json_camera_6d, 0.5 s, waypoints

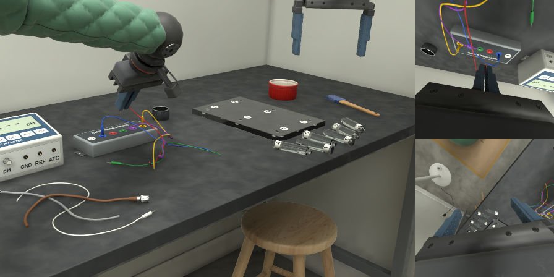R 221 -164 996, -4 94 34, -100 -1 -8, 110. L -184 -77 1191, -45 59 68, -71 22 -66, 5. Camera 444, 4 -94 -34
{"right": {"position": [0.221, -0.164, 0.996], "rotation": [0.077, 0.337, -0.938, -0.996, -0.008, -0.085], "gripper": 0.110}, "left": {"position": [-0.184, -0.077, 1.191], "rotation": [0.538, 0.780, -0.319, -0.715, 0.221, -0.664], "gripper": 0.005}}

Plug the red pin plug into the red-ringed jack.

{"right": {"position": [0.221, -0.164, 0.996], "rotation": [0.077, 0.338, -0.938, -0.996, -0.009, -0.085], "gripper": 0.110}, "left": {"position": [-0.203, -0.047, 1.207], "rotation": [0.484, 0.836, -0.260, -0.717, 0.208, -0.665], "gripper": 0.000}}
